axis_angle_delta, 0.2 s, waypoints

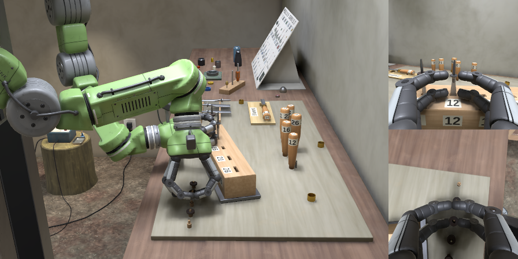R 402 -166 38, 7 -40 -91, -98 -18 0, 0, tips 18 -8 130, 18 5 130, -18 15 131, -18 -14 130. L 448 83 102, 97 25 6, 25 -97 1, 15, tips 18 15 130, 18 -16 130, -18 -16 131, -18 16 131. Base. Camera 472 -993 535, -7 92 -38, 100 6 -3

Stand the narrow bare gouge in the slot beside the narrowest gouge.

right position: 0.0 0.0 0.0; rotation: -0.48 -0.88 0.02 0.1; thumb: 0.0 0.2 0.0; index: 0.0 -0.3 -0.1; middle: 0.0 -0.4 -0.2; ring: 0.0 0.3 -0.1
left position: -2.1 0.8 0.9; rotation: -0.76 0.56 0.33 4.6; gripper: 1.6; thumb: 0.0 0.0 0.0; index: 0.0 0.0 0.0; middle: 0.0 0.0 0.0; ring: 0.0 0.0 0.0
base: 0.0 0.0 0.0
